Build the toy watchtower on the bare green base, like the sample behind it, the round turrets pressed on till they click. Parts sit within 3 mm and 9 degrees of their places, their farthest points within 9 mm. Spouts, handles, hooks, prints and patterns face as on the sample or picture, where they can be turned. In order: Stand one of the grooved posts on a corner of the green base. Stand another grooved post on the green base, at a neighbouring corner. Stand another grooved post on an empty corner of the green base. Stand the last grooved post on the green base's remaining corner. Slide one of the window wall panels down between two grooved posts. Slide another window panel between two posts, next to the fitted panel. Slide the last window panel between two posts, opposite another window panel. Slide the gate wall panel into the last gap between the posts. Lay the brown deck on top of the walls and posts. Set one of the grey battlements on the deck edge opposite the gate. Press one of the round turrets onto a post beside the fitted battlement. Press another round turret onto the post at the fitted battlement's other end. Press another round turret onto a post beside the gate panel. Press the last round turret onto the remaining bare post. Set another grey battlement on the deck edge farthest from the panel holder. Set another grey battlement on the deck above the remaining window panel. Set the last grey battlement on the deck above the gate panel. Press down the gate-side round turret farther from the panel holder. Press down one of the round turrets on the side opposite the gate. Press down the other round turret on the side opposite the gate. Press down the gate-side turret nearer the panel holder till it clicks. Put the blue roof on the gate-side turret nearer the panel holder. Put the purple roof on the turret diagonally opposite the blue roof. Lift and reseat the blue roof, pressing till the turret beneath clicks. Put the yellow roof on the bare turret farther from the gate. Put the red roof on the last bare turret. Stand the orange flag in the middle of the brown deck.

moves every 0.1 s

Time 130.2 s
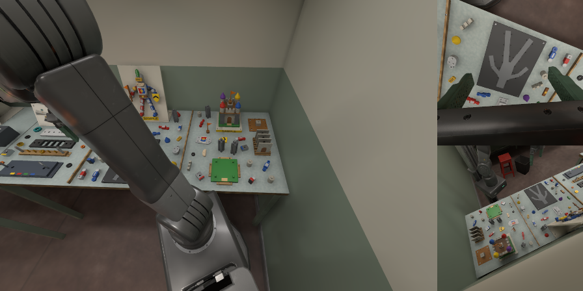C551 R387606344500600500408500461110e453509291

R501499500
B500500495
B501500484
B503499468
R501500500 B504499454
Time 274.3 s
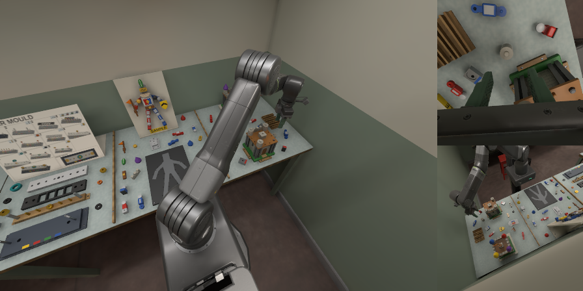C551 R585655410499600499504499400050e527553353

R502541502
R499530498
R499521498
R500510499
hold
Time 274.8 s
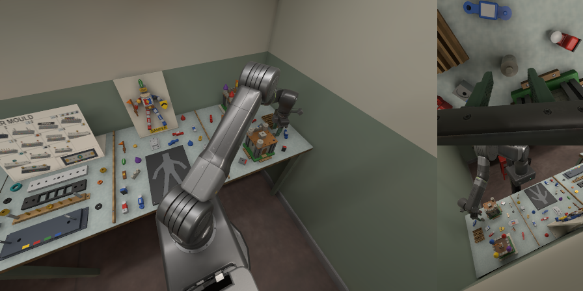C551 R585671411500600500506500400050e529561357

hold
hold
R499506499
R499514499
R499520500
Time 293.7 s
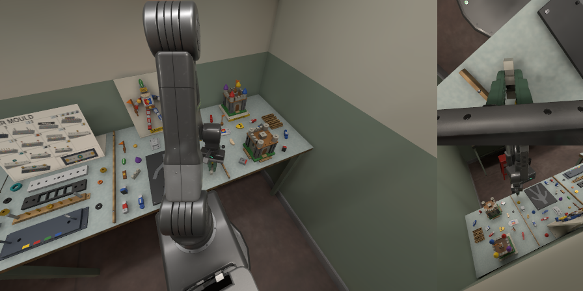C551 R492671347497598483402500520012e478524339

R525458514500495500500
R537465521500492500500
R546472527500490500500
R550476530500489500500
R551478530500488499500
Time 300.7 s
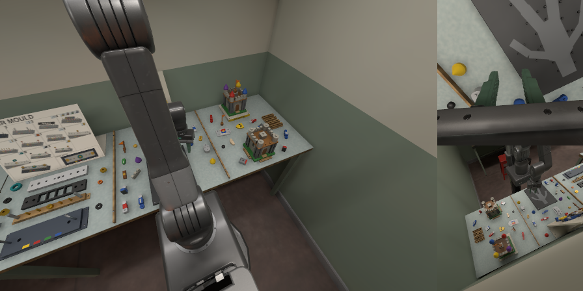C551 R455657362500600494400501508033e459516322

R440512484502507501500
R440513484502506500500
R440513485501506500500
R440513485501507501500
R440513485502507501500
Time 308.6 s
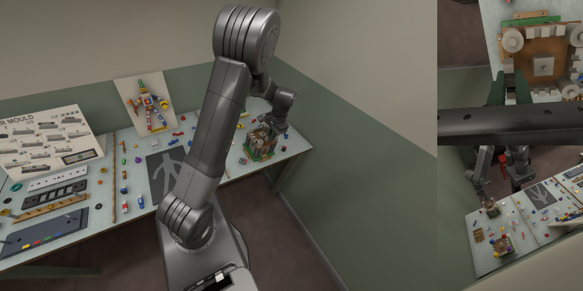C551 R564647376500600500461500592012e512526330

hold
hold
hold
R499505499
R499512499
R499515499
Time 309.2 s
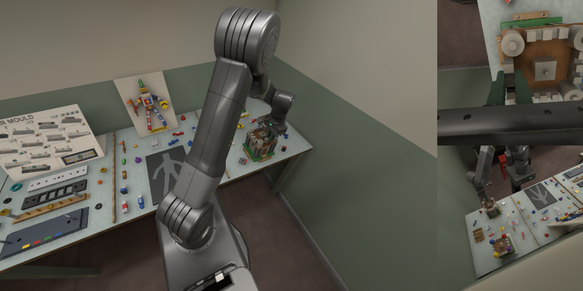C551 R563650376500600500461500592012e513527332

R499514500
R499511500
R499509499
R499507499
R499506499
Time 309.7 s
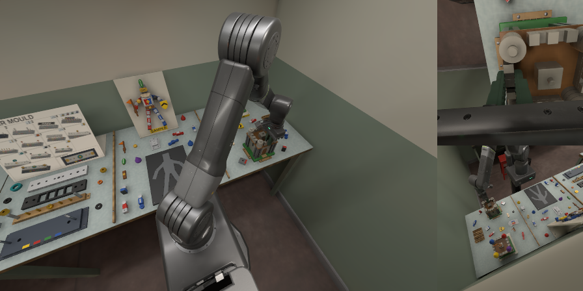C551 R563656376500600500461500592012e515529335

R499505499
hold
hold
R499499499
hold
hold
hold
R499499499500500500515
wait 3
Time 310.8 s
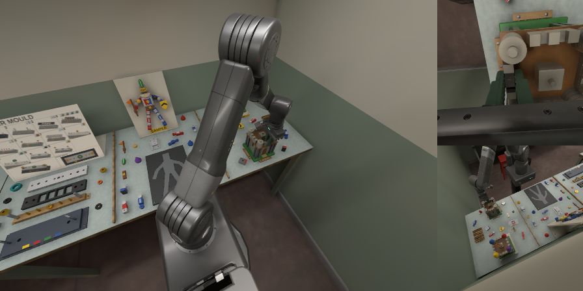C551 R563656376500600500461500592024e515529335

hold
R500500500
R500499500
R500494499
R499487499
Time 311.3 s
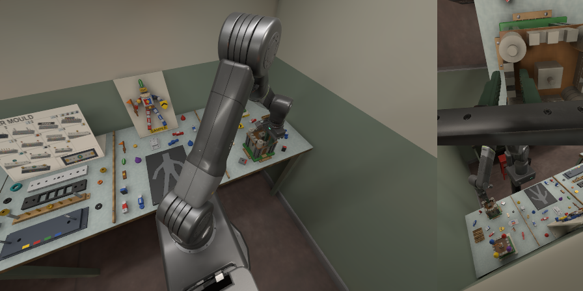C551 R563655376500600500461500592027e515529334

R496477498
R492468498500500500473
R482472495
R472482492
R474496493
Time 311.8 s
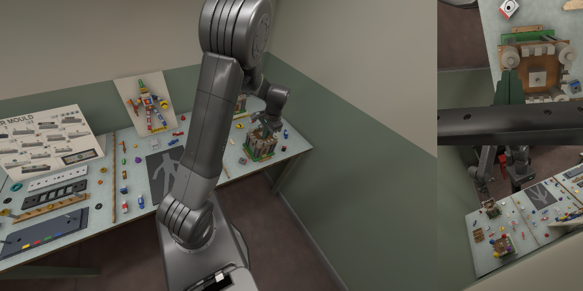C551 R554642374500600500461500592000e507521327

R485508496
R494513498
R498510499
R498508499
R499508499
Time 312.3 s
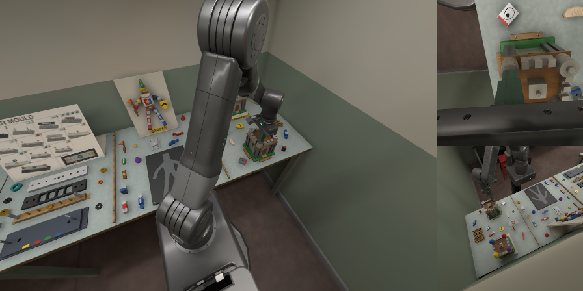C551 R552647374500600500461500592000e506522328

R499511499
R499515499
R499516499
hold
hold
R498507499
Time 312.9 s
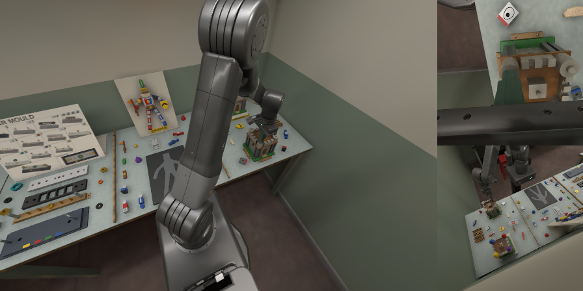C551 R553647374501600501461500592000e507522329

R498498499
R499489500
R498482503
R492482515
R487488529
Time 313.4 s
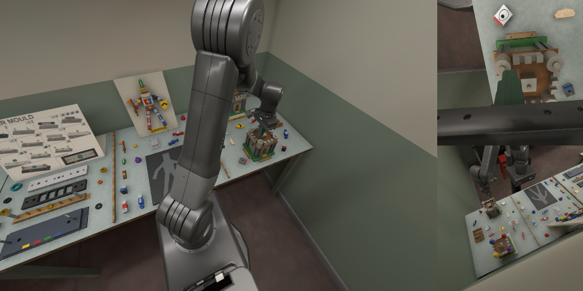C551 R550640378500600500461500592000e504520326

R483497538
R482504540
R486510531
R492513519
R496513508
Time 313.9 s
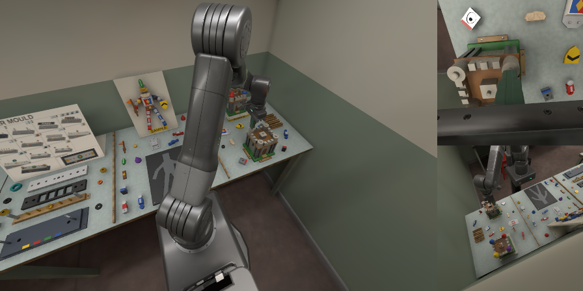C551 R543645394500600500461500592000e501526337

R498511501
R499509498
R500508498
R500512498
R500515499
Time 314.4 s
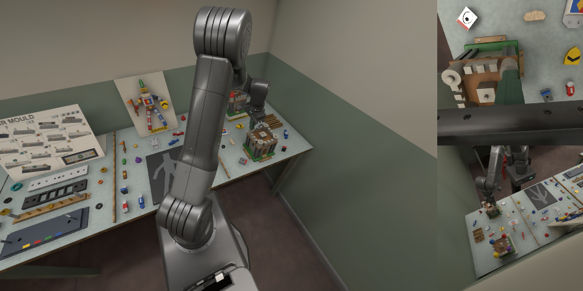C551 R544647395501600501461500592000e502527339

hold
R499516498
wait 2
R500506498
R500497498
R500489499
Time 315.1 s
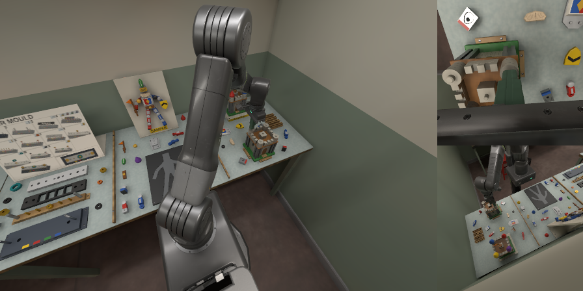C551 R543646394500600500461500592000e502527338

R503482500
R515482505
R529488511
R539497515
R541504516
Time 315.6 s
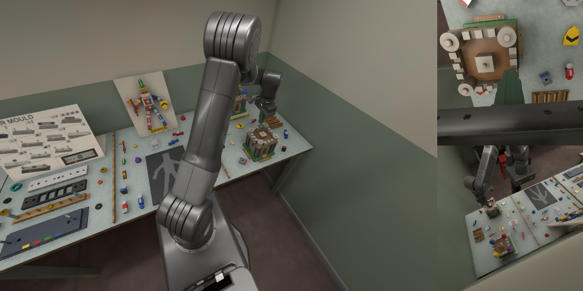C551 R557641400500600500461500592000e507529339

R531510512
R518513506
R507512502
R501511500
R499509499
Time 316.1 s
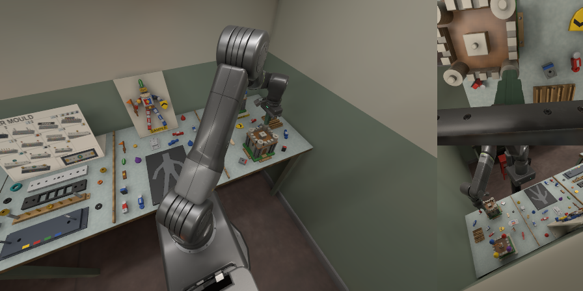C551 R564647403500600500461500592000e513537345

R499509499
R499512499
R499515499
R499516499
hold
hold
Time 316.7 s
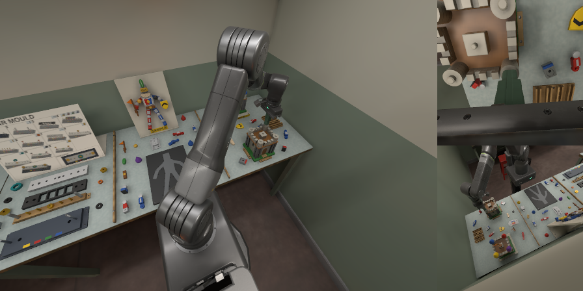C551 R565647404501600501461500592000e514537346

R499507498
R499497498
R500489498
R501482495
R505482482
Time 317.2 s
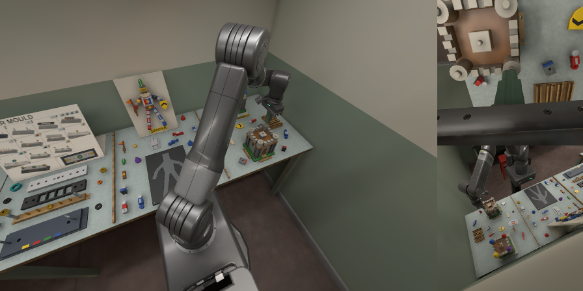C551 R565642402500600500461500592000e513535343

R511487469
R515496460
R516504458
R512510467
R507513480
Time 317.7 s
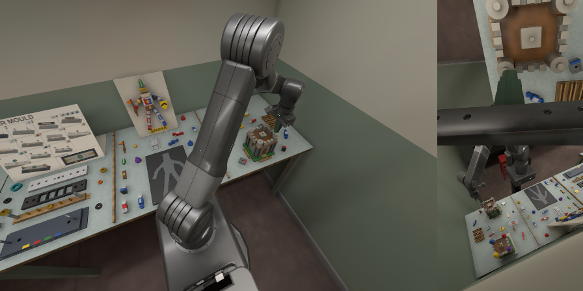C551 R572643384500600500461500592000e516529334

R503513491
R501511497
R499510499
R499508499
R498512499
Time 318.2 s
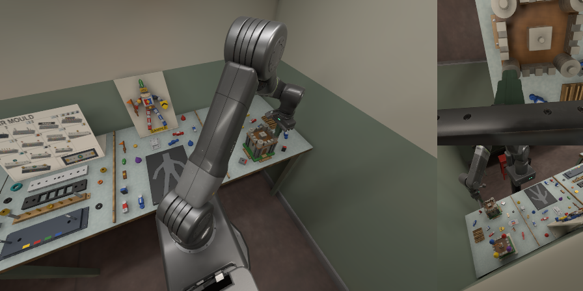C551 R574647383500600501461500592000e518531335

R498515500
R498516500
hold
hold
R498507499
R498497499
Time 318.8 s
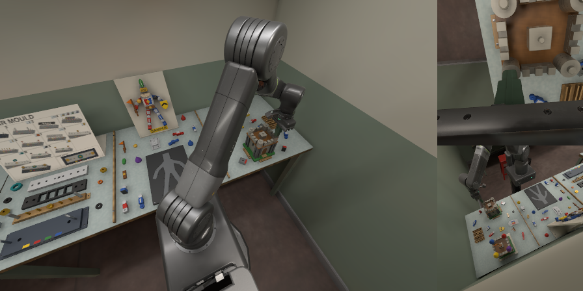C551 R573647382500600500461500592000e518531335

R498489499
R497480500
R491470500500498500500
R483466502500496500500
R467476504500493500500
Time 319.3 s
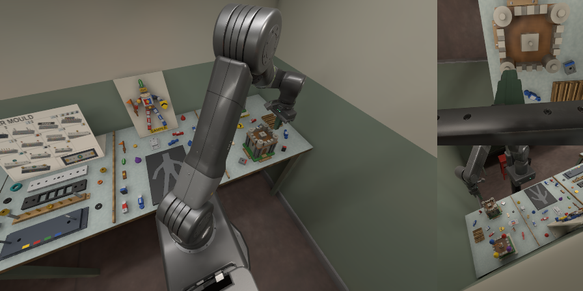C551 R568634383500600500458500591000e513525330

R453493506500489500540
R445507508500487500540
R443516509500486500540
R443521508500486500540
R443521508500487500535
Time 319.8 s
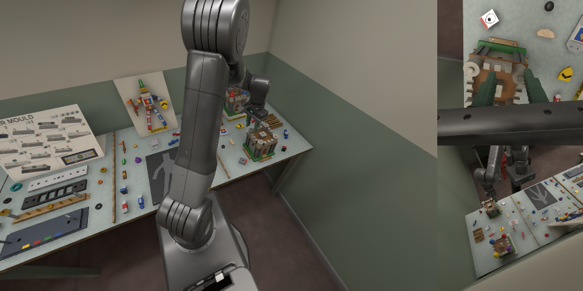C551 R538641387501600500436501577050e499521330

R442520508500487501500
R442521507500486501500
R443521507501486500500
R443520508501486500500
R443520508500486501500
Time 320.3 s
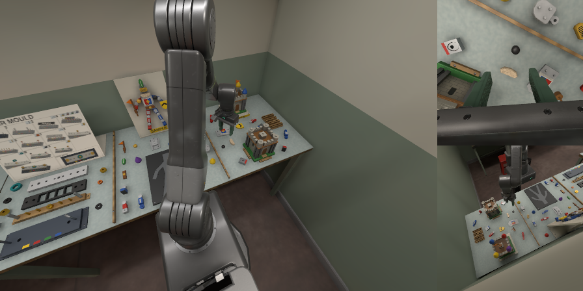C551 R506652392501600500418500558054e485522336

R443521508500487501500
R443521507500487501500
R443520507500486500500
R443520508501486500500
R445520508501487501500
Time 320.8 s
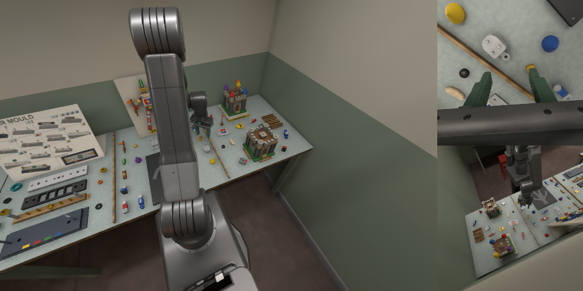C551 R475664397501600500406501534054e468528344

R451518506500489501500
R458515505500490501500
R469510504500492501500
R479507502500495500500
R489503501
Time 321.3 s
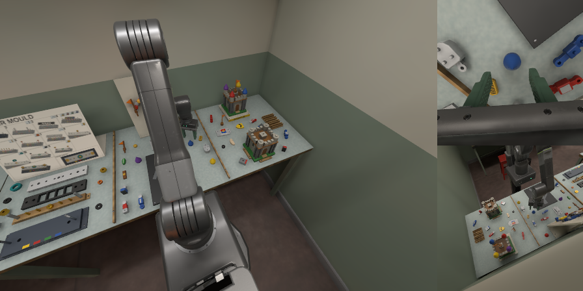C551 R457671399501600500402501520054e456534348

hold
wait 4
R501500499
hold
R501499499
R501499499
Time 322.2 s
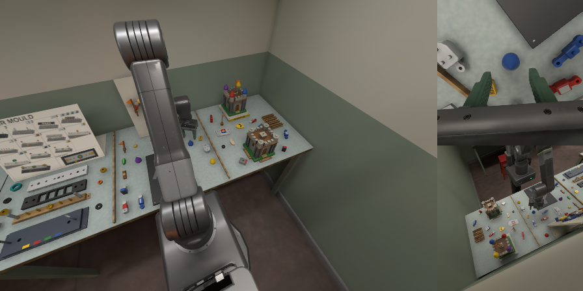C551 R457671399500600500402500520054e456535349

hold
hold
R499508499
R499517498
R499524499
R499526499
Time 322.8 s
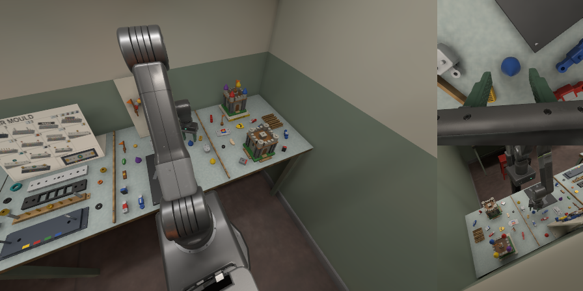C551 R457678399500600500402500521054e454539353

R500522499
R500515499
R500507499
hold
hold
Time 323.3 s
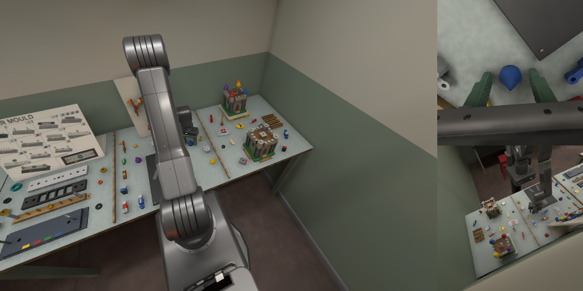C551 R457685399500600500402500521054e453544357

R500499499500499500468
hold
hold
hold
hold
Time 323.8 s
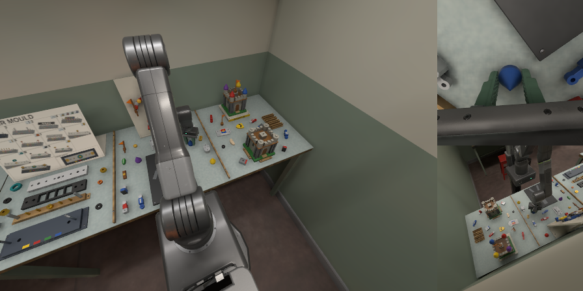C551 R457685399500600500402500520033e453544357

hold
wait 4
R500491499
R501481499
R504470498
R510464497
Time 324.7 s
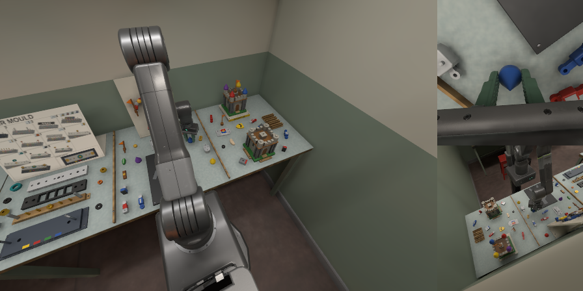C551 R458675399500600500402500520032e455538352

R527465495
R544471493
R554475492500499500500
R556476492
R556477491500499500500
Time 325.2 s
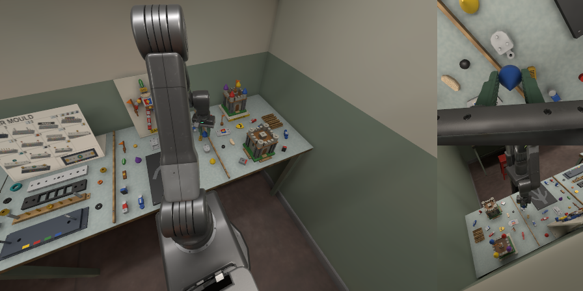C551 R484660395499600500402499518032e470527343

R555478490
R556477491500499499500
R556477492
R556477491500499499500
R555477490
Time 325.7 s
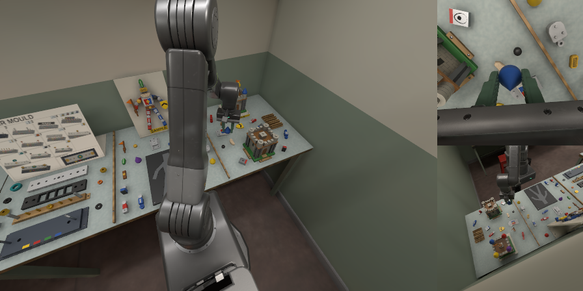C551 R514648391499600500401499517032e486522334

R555477490500499499500
R555477491
R555477491499499500500
R555477491
R555478491500499499500
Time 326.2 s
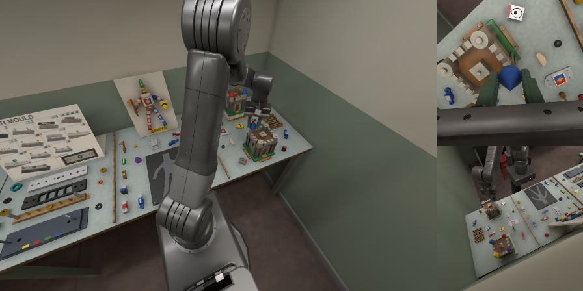C551 R545635386499600500401499515032e499520329

R555479491
R555486491500499499500
R553496491
R540514493500499500500
R524527496
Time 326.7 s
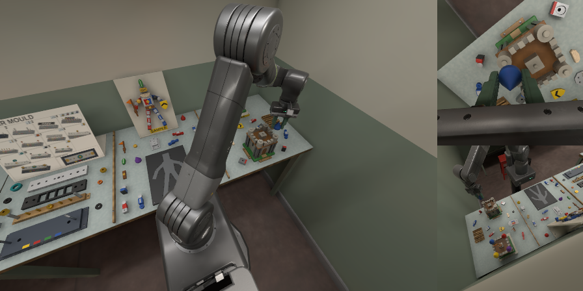C551 R571635382499600500401499513032e513525329

R511528499
R503521499500500499500
R499511499
hold
R499499499
hold
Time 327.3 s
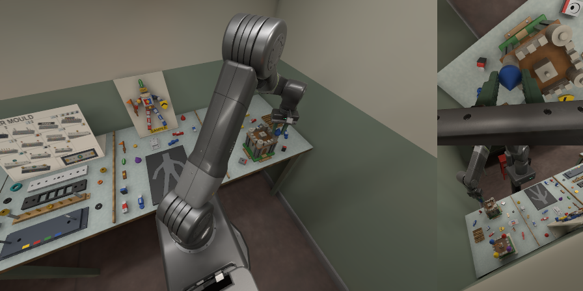C551 R573643382500600500401500513032e517529333

hold
hold
hold
R498499500
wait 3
R499504499
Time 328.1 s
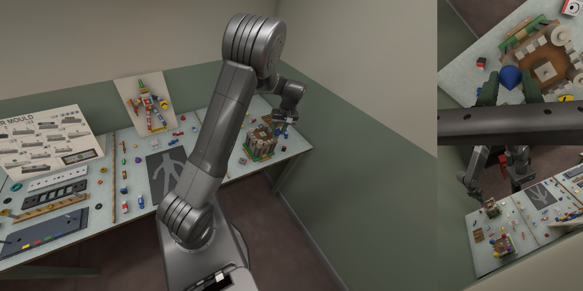C551 R573643382500600500401500513032e517529333

R499509499
R500511500
R500509500
R499507499
R499506499
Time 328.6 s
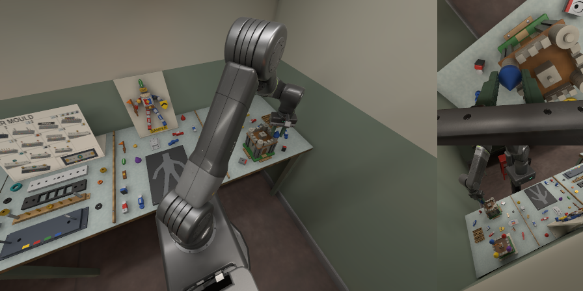C551 R573648383500600500401500513032e518531335

R499505499
hold
hold
R499499499
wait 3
R500499499500500500516
hold
hold
R499500500
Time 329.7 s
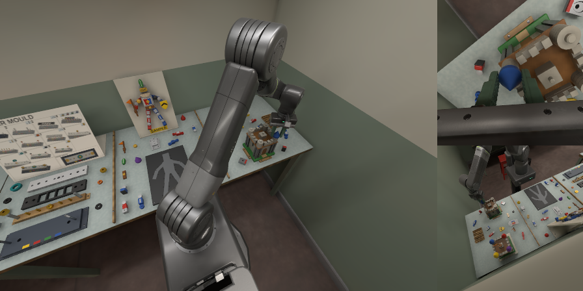C551 R573648382500600500401500513036e518531335

hold
hold
R499496499
R499489498
R499479498
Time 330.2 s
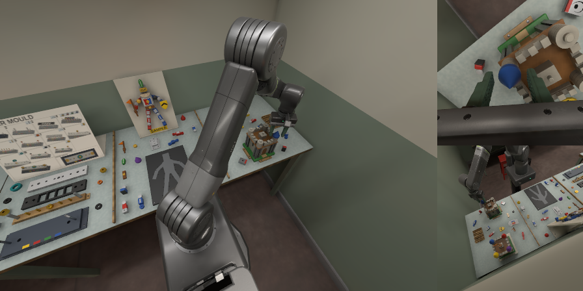C551 R573646382500600500401500513048e518531334

R499467499
R492463499500498500500
R475468498500494500500
R458481496500490500506
R445497495500488500500
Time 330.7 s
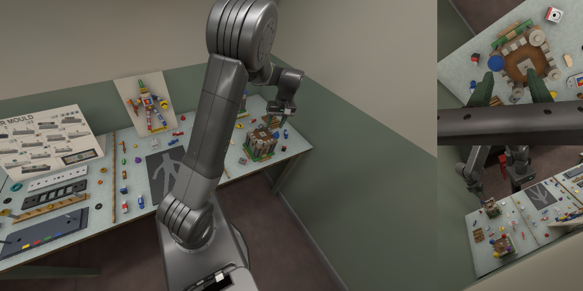C551 R563631382500600500400500505048e508522327

R440509495500487500500
R438514495500486500500
R438514495500486500500
R438513495500486501500
R438513495500486501500
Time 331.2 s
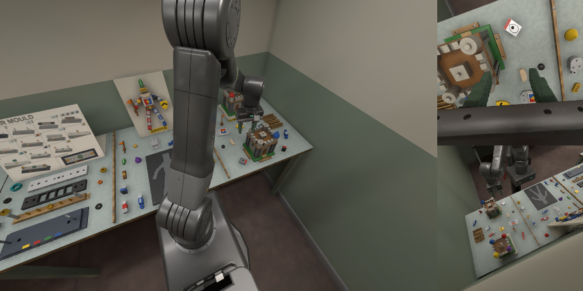C551 R530638379500600500402500478054e493516322

R438514495500485500500
R438514495500485500500
R438513495500486501500
R438513495500486501500
R438513495500486501500
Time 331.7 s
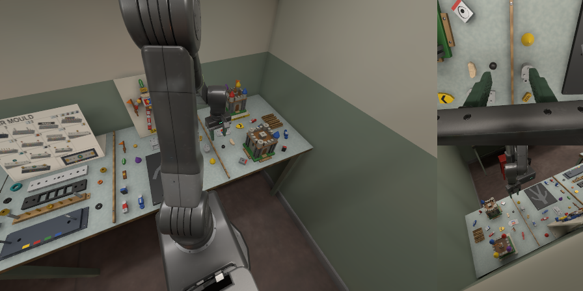C551 R496646377501600500412500452054e478514322

R438513495501486501500
R438514495501486501500
R438514495500486501500
R438514496500486500500
R438513496500486500500
